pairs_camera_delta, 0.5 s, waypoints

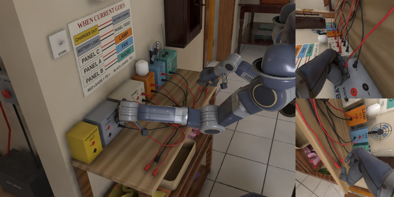R 314 -69 1431, 22 43 88, -95 -9 29, 9, tips 18 30 106, 18 64 108, 6 44 74, -10 41 66, -21 39 60. L -125 85 1187, -60 41 69, -49 48 -72, 1, tips 20 -35 106, 19 -57 107, 6 -45 62, -10 -43 56, -22 -42 50. Base. Camera 757, -7 -85 -52

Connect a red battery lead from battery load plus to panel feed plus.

R: position x=+0 y=+0 z=+0 rotation rx=+0.0 ry=+0.0 rz=+0.0 grip=-1 thumb thumb_x=+0 thumb_y=+0 thumb_z=+0 index index_x=+0 index_y=+0 index_z=+0 middle middle_x=+0 middle_y=+0 middle_z=+0 ring ring_x=+0 ring_y=+0 ring_z=+0 little little_x=+0 little_y=+0 little_z=+0 | L: position x=-9 y=-2 z=+5 rotation rx=+0.0 ry=+0.0 rz=+0.1 grip=-1 thumb thumb_x=+0 thumb_y=-21 thumb_z=-13 index index_x=+4 index_y=+18 index_z=-12 middle middle_x=+0 middle_y=+0 middle_z=+0 ring ring_x=+0 ring_y=+0 ring_z=+0 little little_x=+0 little_y=+0 little_z=+0 | base forward=+0 left=+0 turn_left=+0.0
